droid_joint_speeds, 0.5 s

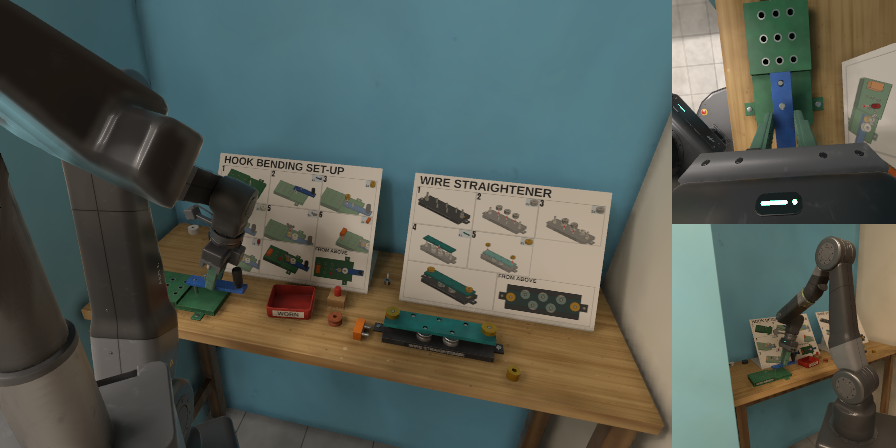R joints 27 19 101 23 58 -92, 408 -158 63, 20 27 -94, 80 -60 0, 27. Torso joints 377. Base. Camera -418 -97 659, 80 -35 -50, -39 -92 1

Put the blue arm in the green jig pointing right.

[0.00, 0.04, 0.03, 0.02, -0.06, -0.04, 1.00, 0.000, 0.000, 0.000, 0.000]
